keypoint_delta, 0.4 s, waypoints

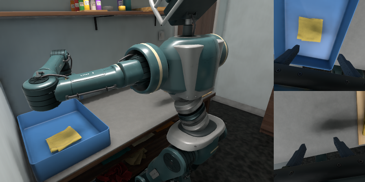R 158 408 1040, -4 100 6, 78 -1 62, 79. L -337 343 711, -1 100 0, 78 0 62, 110. Base. Camera 570, -1 40 92, 100 4 0

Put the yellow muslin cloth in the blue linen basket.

L581494537501500500501501501 B500500500
